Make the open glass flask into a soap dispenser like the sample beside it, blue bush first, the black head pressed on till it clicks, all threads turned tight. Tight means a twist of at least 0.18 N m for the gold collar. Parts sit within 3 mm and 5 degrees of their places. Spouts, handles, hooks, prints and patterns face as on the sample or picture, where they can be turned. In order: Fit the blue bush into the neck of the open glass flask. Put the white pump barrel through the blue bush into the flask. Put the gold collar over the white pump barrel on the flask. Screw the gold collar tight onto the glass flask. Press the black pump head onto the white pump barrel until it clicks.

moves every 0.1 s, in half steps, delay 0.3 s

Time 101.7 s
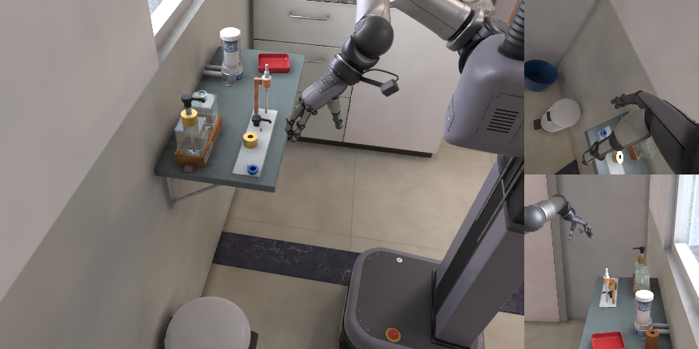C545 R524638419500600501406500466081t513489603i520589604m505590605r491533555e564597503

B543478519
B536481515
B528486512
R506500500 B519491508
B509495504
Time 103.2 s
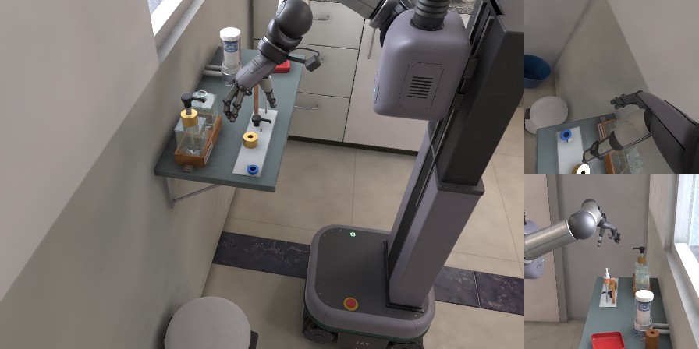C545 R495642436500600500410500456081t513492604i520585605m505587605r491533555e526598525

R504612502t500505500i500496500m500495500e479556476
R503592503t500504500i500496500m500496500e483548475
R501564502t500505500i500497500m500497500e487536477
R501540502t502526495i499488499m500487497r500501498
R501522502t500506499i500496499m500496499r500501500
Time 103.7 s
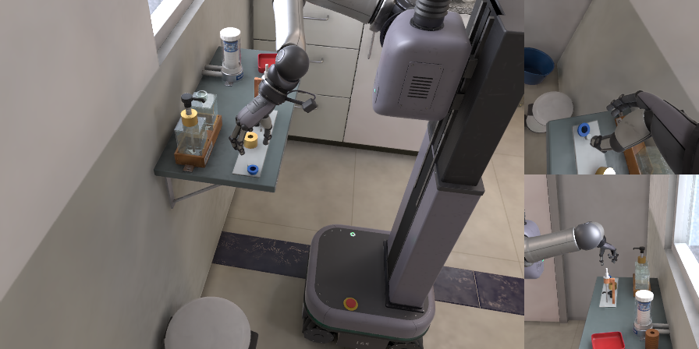C545 R496667436500600500410500456047t513510605i520570606m505569605r491533555e522608524

Rt500496500i500501500m500502500r500500501
hold
R503500503
hold
hold
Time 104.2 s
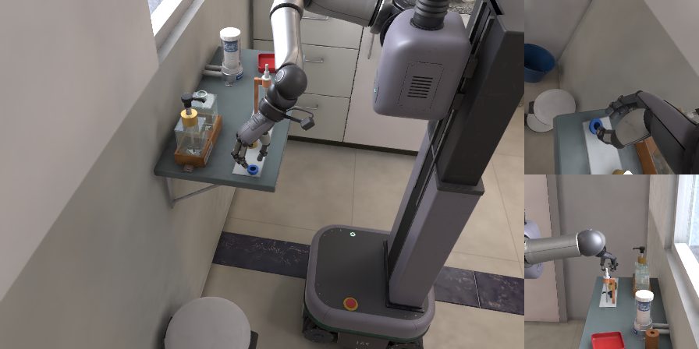C545 R495676436500600500410500456025t514523603i519561605m505561604r491534554e521613523

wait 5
R504502505
hold
hold
hold
hold
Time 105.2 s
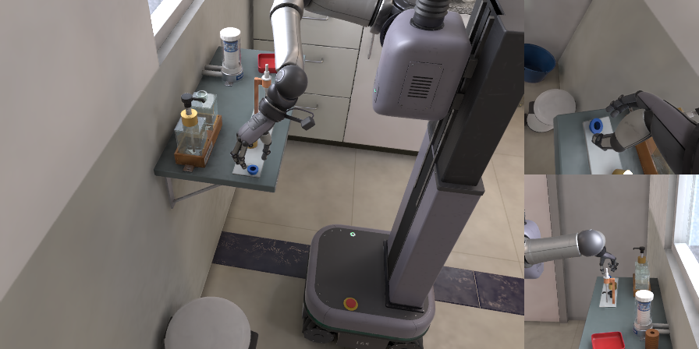C545 R496676436500600500410500456041t513513604i520566606m505566605r491534556e521613523

R500520503
R500536506500498500500
R500542506
R500532503
R501518502
hold
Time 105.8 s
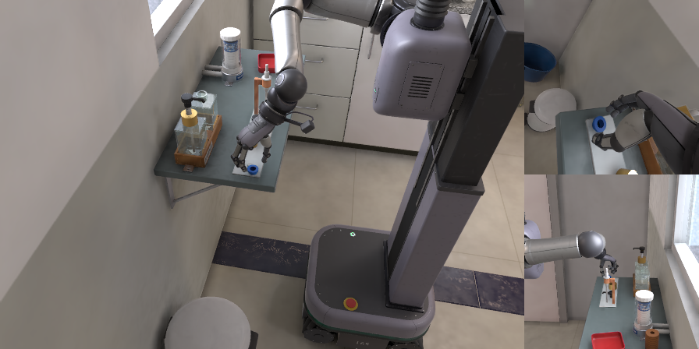C545 R496680437500600500410500455041t513512604i520566606m505566605r491534556e521614523

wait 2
Rt500505500i500496500m500496500
Rt500512500i500488500m500489500
Rt500512500i500488500m500488500
Rt500508500i500494500m500492500
Rt500504499i500498499m500499499r500500499
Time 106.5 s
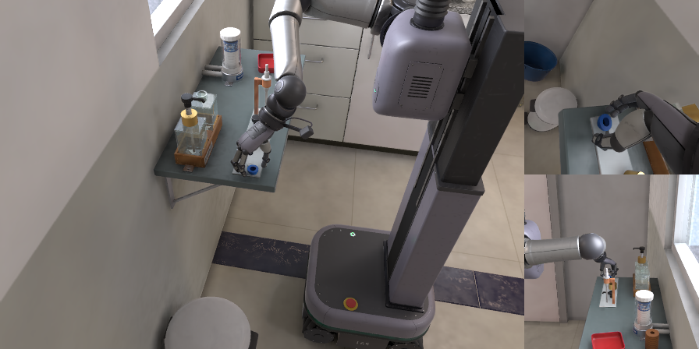C545 R495683437500600500411500455040t513513604i520566606m505566605r491534556e521616522

Rt500507498i500497499m500498499r500500497
Rt500509497i500496498
R501500504t501509498i499494499m500495499
R501494504r500500498
R501474504m500494498r500500498
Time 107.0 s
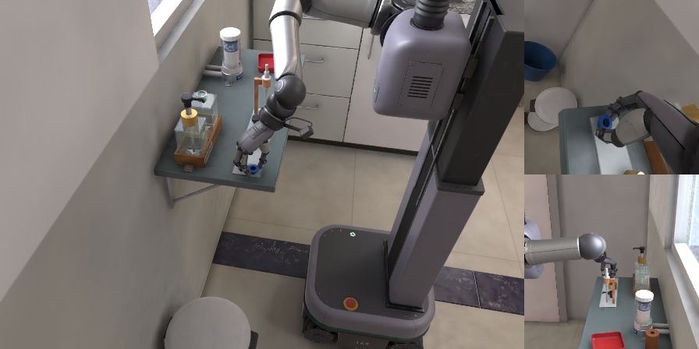C545 R495683437500600500411500455021t513523604i520556605m505557605r491534555e521616522

R499450508t501509498r500500498
R494428527500502500500t501510497r500500498e510462515
R487414549t501511497i500495498m500494498r500500498e518458535
R476412569500504500500t500511497i500496499r500501498e524462551
R464418580
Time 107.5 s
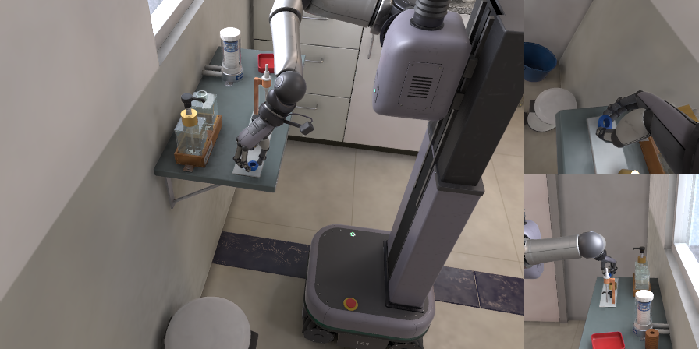C545 R495679437500600500411500455019t513524604i519554605m505556605r491534551e521614523

R451428583500504500500
R441438584i500498500r500501498
R432446583
R427454583500502500500
R421460583500504500500
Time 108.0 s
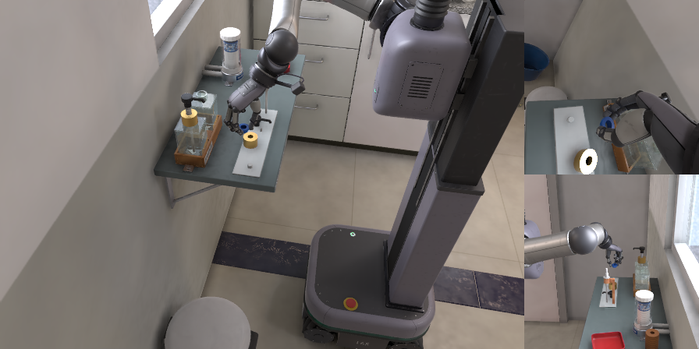C545 R489661451500600500410500457017t514525604i520552605m506557605r491535549e527606537

R420466578
R427476569
R440486556501502502500
R458494540
R476500527
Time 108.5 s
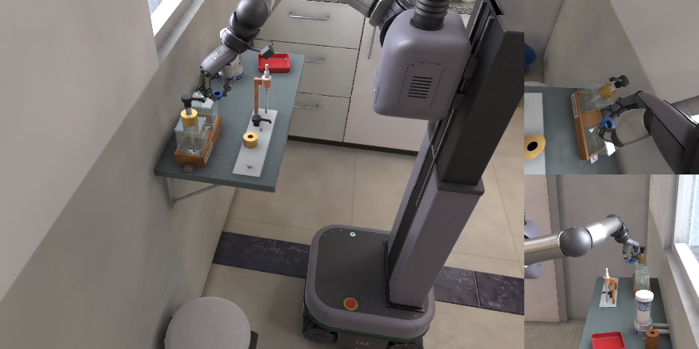C545 R473650468501600500409500459017t514525604i520552605m506557605r491535547e533605546

R491502514
hold
hold
hold
hold
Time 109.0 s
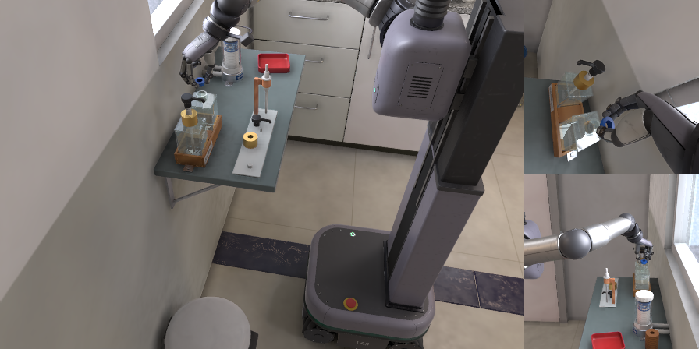C545 R463649476500600500408500460017t514525604i520552605m506557605r491535547e533606547

Rm499492497r500501500
hold
hold
hold
R506516498497500500500e489514491
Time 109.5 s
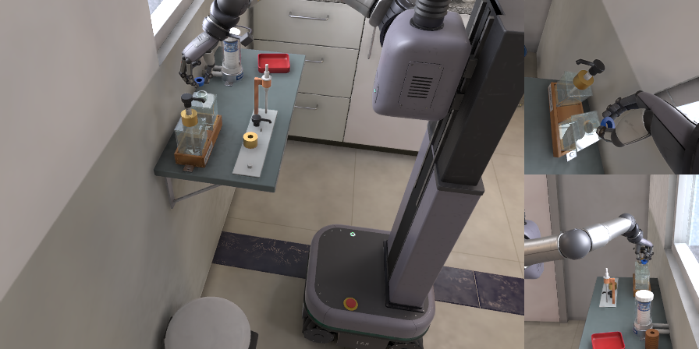C545 R463649476500600500408500460017t514525604i520552605m506557605r491535547e533606547

R509528492496500501500e489516491
R509534492
R506528498t499509498
R503524500
R503520503
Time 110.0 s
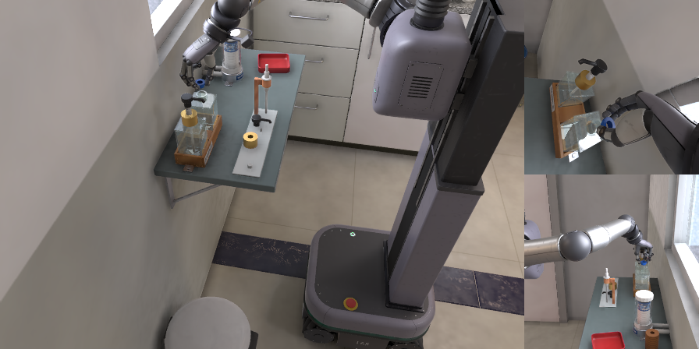C545 R464651475500600499408500460016t514525604i520551605m504557605r491536547e532608547

hold
R503508503
hold
hold
R503504503t499504499i500499500m500496499
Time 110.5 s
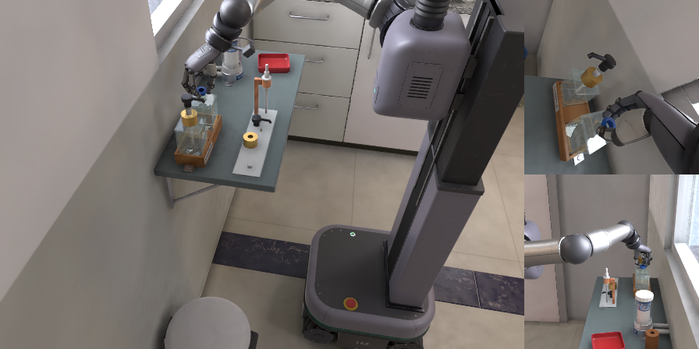C545 R464655475499600498408499460016t513525604i520551605m504557605r491536547e532609547

R503500503503500497500t501500500i500499500m500499500
R503498503t500498500i500502500m500501500
R501494502t500497500i500503500m500502500
R501486502t500496500i500504500m500504500
R504476505t500495500i500508500m500505500r500499502
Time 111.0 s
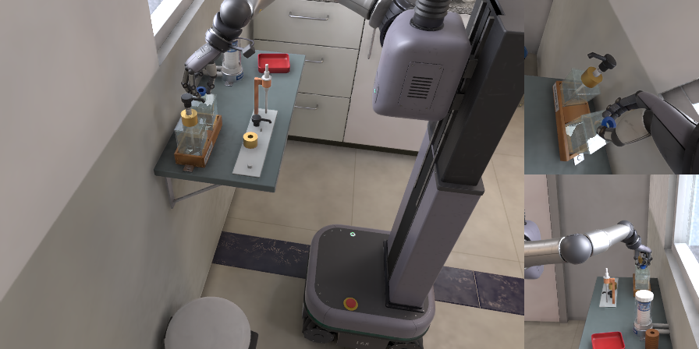C545 R464655475499600498408499460017t513525604i520552605m504558605r491536547e532609547

R511474509m501503500r500498505
R519480515t499497500m501499500r500498506
R526494520t499498500m501498500r500499505
R524504521r500499504
R517514517
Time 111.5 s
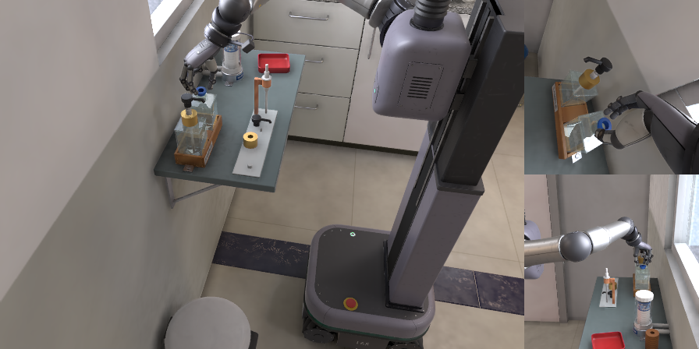C545 R464652475500600500408500460029t513520604i520559605m504563605r491535549e532608547

R511518509
R504522505
R501520502
R501520502
R501520502i499500500
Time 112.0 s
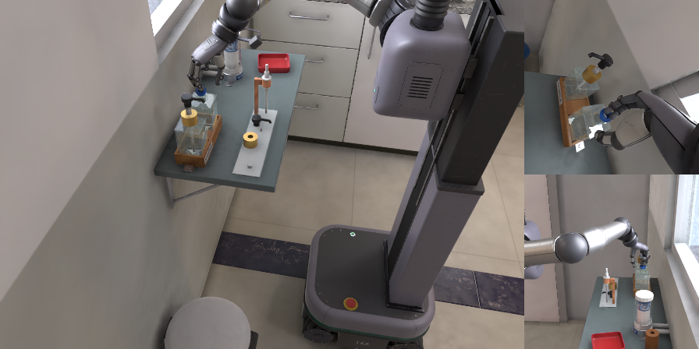C545 R468652478500600500408500460031t513518604i520561605m505561605r491534555e535607551

R503522503
R503526503502500499500
Ri500501501m500502501
hold
hold
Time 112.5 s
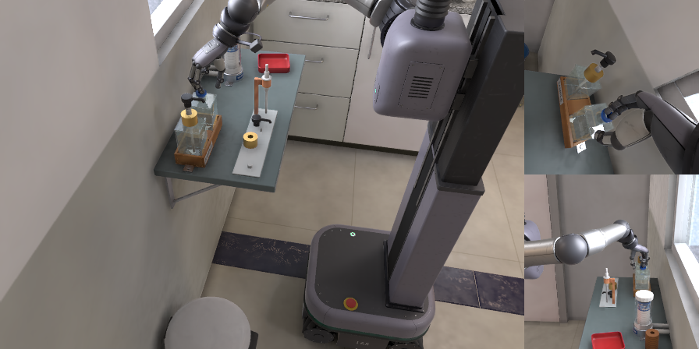C545 R468654478499600499408499460030t513518604i520560605m505560605r491533555e535608551

R501502504t500502500m500500501
R507478508t500506499i500498500m500498500r500500499
R534456518502502496500t501510498i500495499m500495499r500500497
R567438531t501511498i500494499m500494499e535470528
R598442545500504500500t500497501i501500500m500501500r500500501e552478547
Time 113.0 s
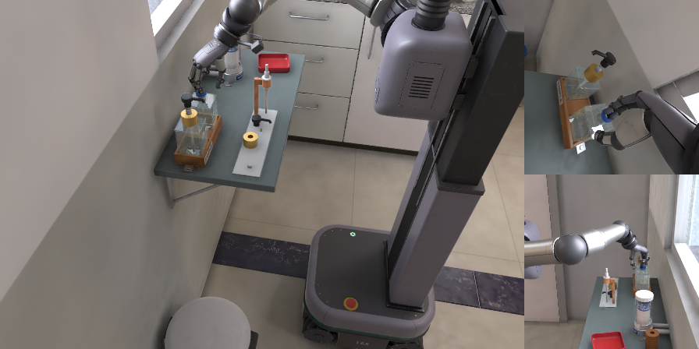C545 R468654478498600499408497460030t513518604i520561605m505560605r491533555e535608551

R609452551500504500500i500502501m500503501
R611464551502506499500
R610472550
R599482543500504497500
R583494537
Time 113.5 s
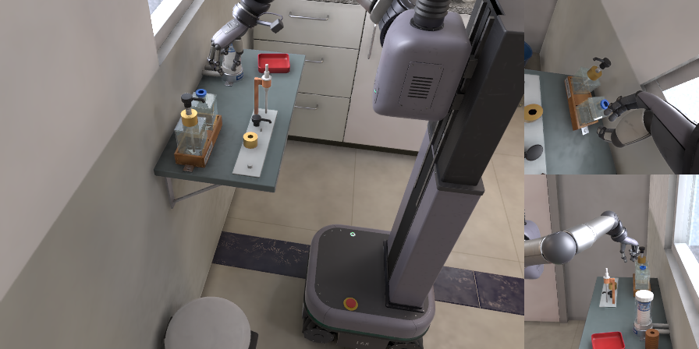C545 R482643484499600499408499462022t513523604i520558605m505558605r491533554e545604560

R558504526499502498500
R534508518
R516508510
hold
hold
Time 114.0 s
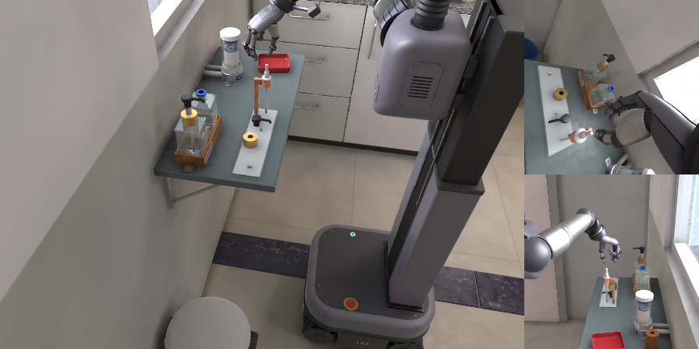C545 R502639493500600500407500464027t513520605i520559606m505559605r491534555e560605570

hold
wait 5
R501524504
R503546503
R503564503
R501562502
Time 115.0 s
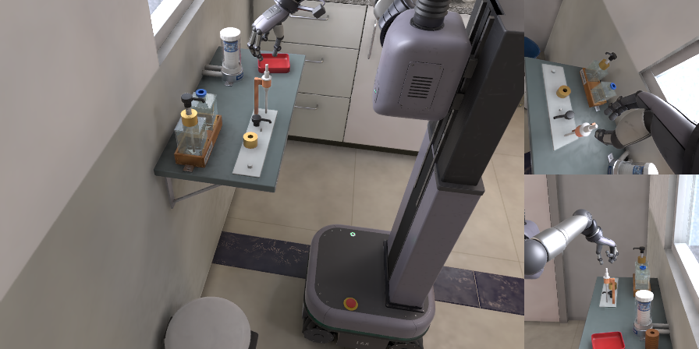C545 R504640494500600500407500465027t513520605i520559606m505559605r491534555e562605571

R500550503
R500536503
hold
R503510503
hold
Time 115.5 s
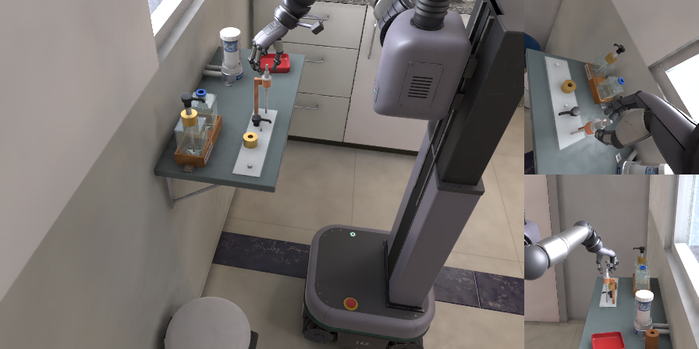C545 R504651494500600500406500465027t513520605i520559606m505559605r491534555e561609572

hold
hold
Rt500505500i500495500m500496500
Rt500506500i500494500m500495500
Ri500494500m500495500
Rt500504500i500494500m500495500
